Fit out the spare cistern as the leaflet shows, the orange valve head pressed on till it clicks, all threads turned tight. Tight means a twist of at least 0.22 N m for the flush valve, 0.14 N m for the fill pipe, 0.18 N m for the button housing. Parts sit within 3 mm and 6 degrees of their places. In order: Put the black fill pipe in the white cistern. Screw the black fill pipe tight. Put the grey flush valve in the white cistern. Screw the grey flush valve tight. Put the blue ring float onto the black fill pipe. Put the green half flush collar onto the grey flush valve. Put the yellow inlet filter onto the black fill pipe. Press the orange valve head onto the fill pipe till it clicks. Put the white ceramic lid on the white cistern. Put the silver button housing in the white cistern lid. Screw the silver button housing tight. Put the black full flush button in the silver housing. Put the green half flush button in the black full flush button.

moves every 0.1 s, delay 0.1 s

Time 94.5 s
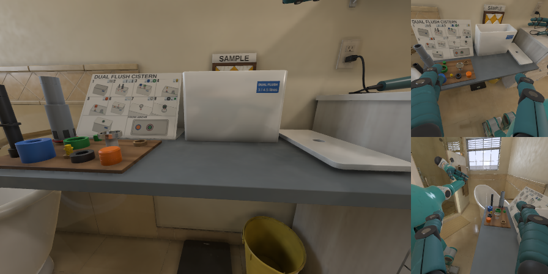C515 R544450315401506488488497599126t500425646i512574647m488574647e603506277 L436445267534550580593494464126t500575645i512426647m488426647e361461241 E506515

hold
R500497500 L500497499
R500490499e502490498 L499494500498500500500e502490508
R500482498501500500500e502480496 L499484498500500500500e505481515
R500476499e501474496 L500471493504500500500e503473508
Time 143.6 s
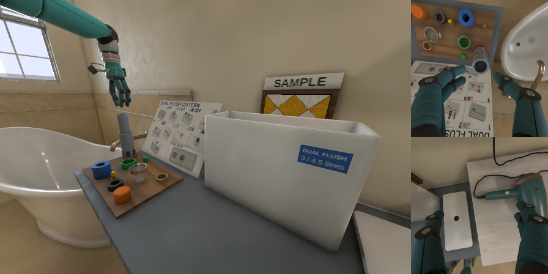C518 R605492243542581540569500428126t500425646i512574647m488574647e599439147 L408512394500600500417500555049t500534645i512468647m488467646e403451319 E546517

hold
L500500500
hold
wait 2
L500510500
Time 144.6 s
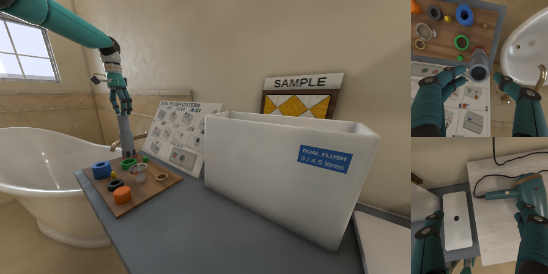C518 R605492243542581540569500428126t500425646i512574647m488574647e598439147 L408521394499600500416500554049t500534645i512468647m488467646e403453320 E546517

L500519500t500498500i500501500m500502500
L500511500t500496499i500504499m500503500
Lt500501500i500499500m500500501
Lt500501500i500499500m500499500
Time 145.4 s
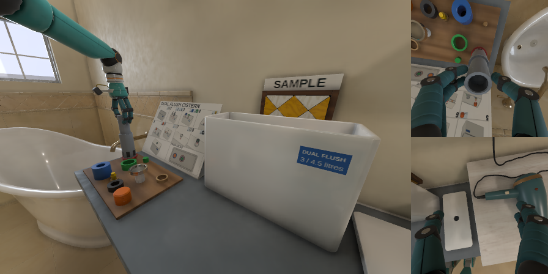C518 R605493243542581540569500428126t500425646i512574647m488574647e598439147 L408528394499600500416500554039t500529645i512473647m488473647e404455321 E546517

Lt500501500i500501500m500505500
Lt500495499i500504499m500504499
Lt500482494i500513496m500513496
Lt500470488i500521492m500520492
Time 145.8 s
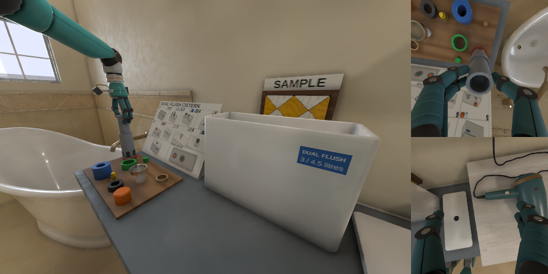C518 R605493243542581540569500428126t500425646i512574647m488574647e598439147 L408528394499600500416500554034t500527645i512475646m488475647e404455321 E546517

Lt500469486i500524491m500523491
Lt500469486i500525491m500524491
hold
hold
L500487500500498500500
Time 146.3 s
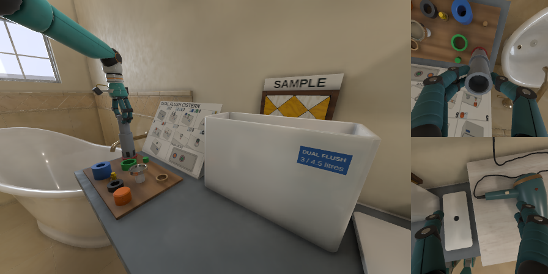C518 R605493243542581540569500428126t500425646i512574647m488574647e598439147 L408528394499600500416500554032t500525645i512476646m488476646e404455321 E546517

L503475498500495500500
L515467492500491499500
L529465485500488499500
L544474479499487500500
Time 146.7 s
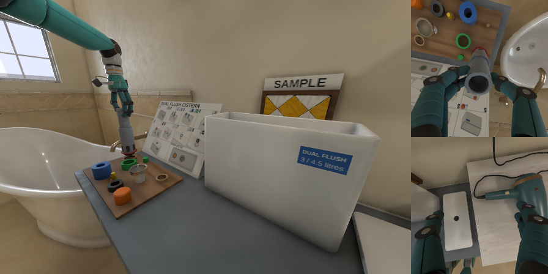C518 R605493243542581540569500428126t500425646i512574647m488574647e598439147 L412517392500600500411500545032t500525645i512476646m488476646e400451317 E546517

L554486474499487500500
L558489473499487500500
L556484473499487499500
L553475474499487499500
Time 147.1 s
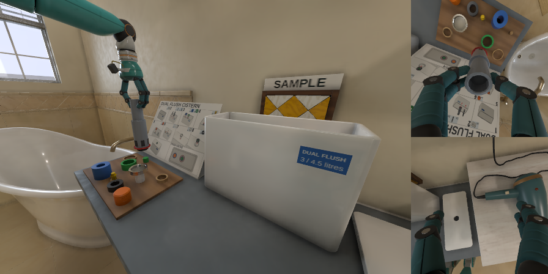C518 R605493243542582540569500428126t500425646i512574647m488574647e598439147 L436509381499600500404499527032t500525645i512476646m488476646e400449316 E546517

L548465476499486499500
L542456479499487500500
L537450482499487500500e521485505
L534447483499487499500e523482505
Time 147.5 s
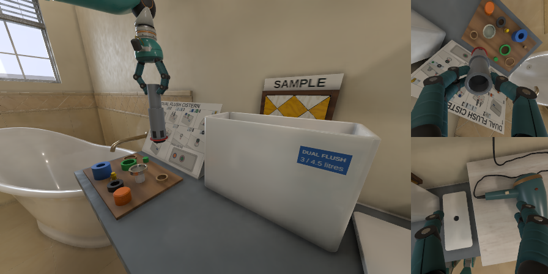C518 R605493243542581540569500428126t500425646i512574647m488574647e598439147 L456493372499600501400499507032t500525645i512476646m488476646e406444319 E546517

L533446483499488499500e525482505
L534449483499488500500e530483506
L537450482499487500500e533479503
L543460478499486500500e536479502
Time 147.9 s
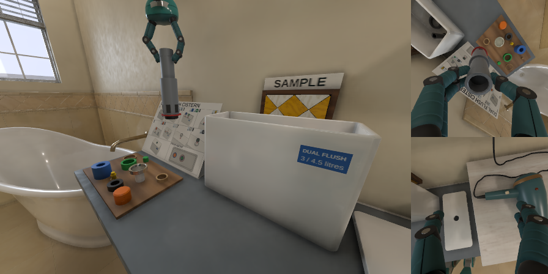C518 R605492243542581540569500428126t500425646i512574647m488574647e599439147 L472469365500600500401500487032t500525645i512476646m488476646e419435321 E546517

L550469475500486500500e538480500
L555482474500487500500e540483500
L558491473500487500500e541487499
L558497472499487500500e541489497
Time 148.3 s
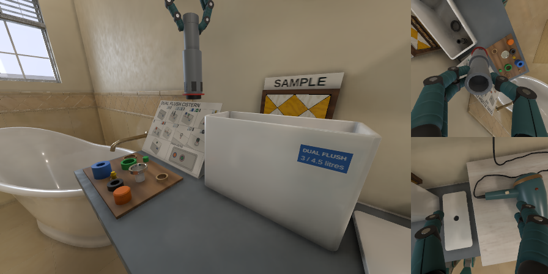C518 R605492243542581540569500428126t500425646i512574647m488574647e599439147 L494458354500600500406500467032t500525645i512476646m488476646e437427321 E546517

L558500472499488500500e543491495
L558502473500487499500e544492493
L557506473500486499500e544496492
L550520476500485499500e537500494
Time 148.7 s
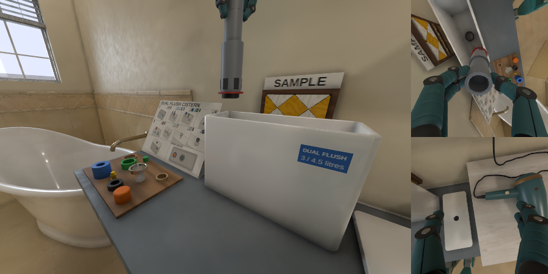C518 R605492243542581540569500428126t500425646i512574647m488574647e599439147 L520458342500600500414500449032t500525645i512476646m488476646e457424318 E546517

L540538482500485500500
L523553490499485500500
L509562497499486499500
L501564501500487499500e491519513
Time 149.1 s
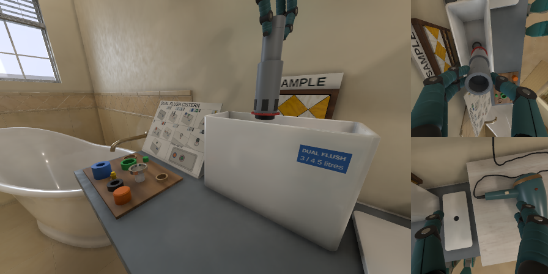C518 R605492243542582540569500428126t500425646i512574647m488574647e598439147 L535477336499600500428499431032t500525645i512476646m488476646e463431321 E546517

L499563501500487499500e494518511
L500559500500488499500e497519510
L500554501500490500500e500519509
L500539501500493500500e501514506
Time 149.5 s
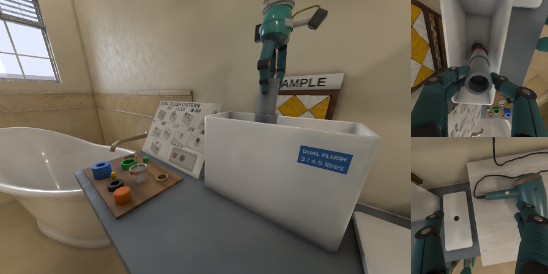C518 R605492243542581540569500428126t500425646i512574647m488574647e599439147 L535505336500600500442500419032t500525645i512476646m488476646e462439325 E546517

L499524501499495500500e501509504
L500510500e500503501
L499505500500499500500
hold
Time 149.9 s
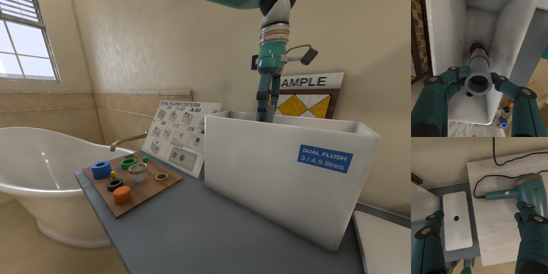C518 R605492243542581540569500428126t500425646i512574647m488574647e599439147 L535514336500600499447499415032t500525645i512476646m488476646e462441326 E546517

L500500500
hold
hold
hold
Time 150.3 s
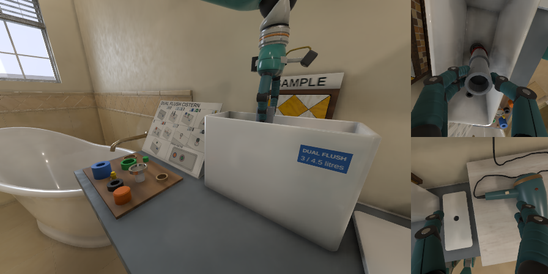C518 R605492243542581540569500428126t500425646i512574647m488574647e599439147 L535514336500600500447500415032t500525645i512476646m488476646e462441326 E546517

L509506500
L516513501501500501500
L513516500
L507514500501500501500
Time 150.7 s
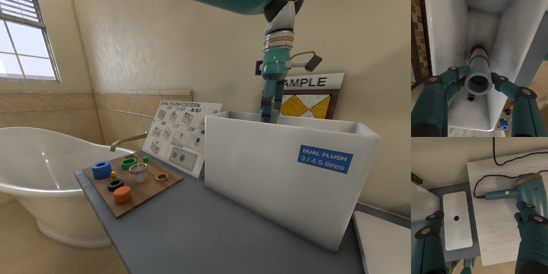C518 R605492243542582540569500428126t500425646i512574647m488574647e599439147 L539518336499600500447500415032t500525645i512476646m488476646e468444326 E546517

L502512500
L500510500
L500506500
hold
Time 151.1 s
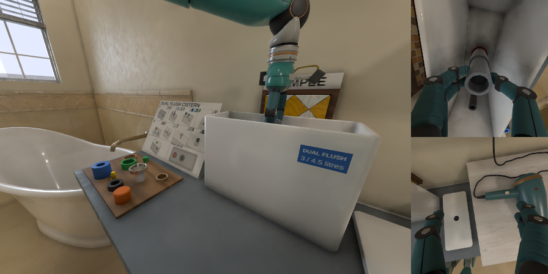C518 R605492243542581540569500428126t500425646i512574647m488574647e599439147 L540524336498600501447500415032t500525644i512476646m488476646e470446326 E546517

hold
hold
L500501500
L500503500500504500500
L500503500500523500500
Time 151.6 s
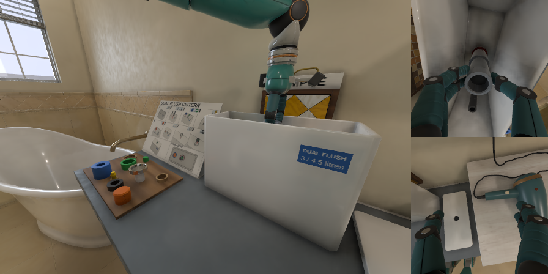C518 R605492243542581540569500428126t500425646i512574647m488574647e599439147 L540524336498600501447500415032t500525644i512476646m488476646e470447326 E546517

L500501500500544499500e497505503
L500501501500553499500
L500501501500555499500e496505503
L501501501500555499500
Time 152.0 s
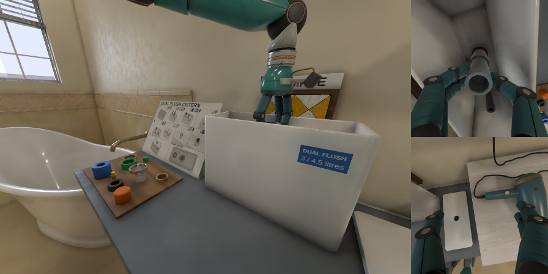C518 R605492243542581540569500428126t500425646i512574647m488574647e599439147 L540525336500600501406500465032t500525644i512476646m488476646e468449328 E546517

L501501500501554500500
L501501500501554500500e500505502
L501501500501555500500
L501501500501555500500
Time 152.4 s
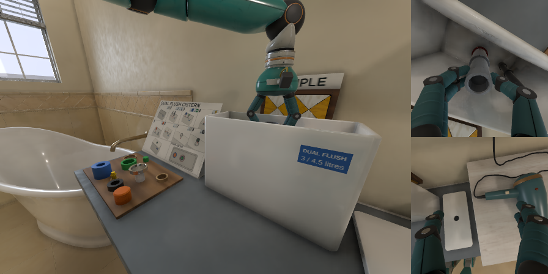C518 R605492243542582540569500428126t500425646i512574647m488574647e599439147 L540525336500600500411500545032t500525644i512476646m488476646e467452329 E546517

L502501500501554500500e501505501
L502501500501554500500
L502501500501555500500
L502501500501555501500e501505501
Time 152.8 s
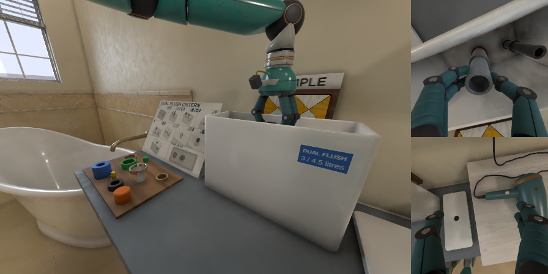C518 R605492243542581540569500428126t500425646i512574647m488574647e599439147 L540525337501600500473500596032t500525644i512476646m488476646e466455329 E546517

L502501500501554501500
L502501499501554500500e501504500
L502501499501555500500
L502501499501555500500
